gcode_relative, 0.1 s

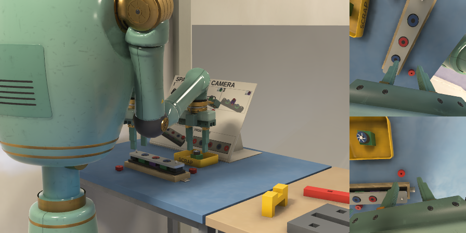R 413 -233 91, -1 -1 -100, -21 -98 1, 46. L 380 -41 94, 0 0 -100, -98 20 0, 44. Base. Camera -1105 -790 496, 91 38 -18, 38 -92 -1

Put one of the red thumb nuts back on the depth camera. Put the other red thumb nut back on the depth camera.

T1 G91 G1 X3.2 Y4.6 Z-5.6 A-0.1 B0.1 C4.2 S45.7
T2 G91 G1 X-3.8 Y17.3 Z-2.2 A-0.3 B0.3 C4.5 S43.9
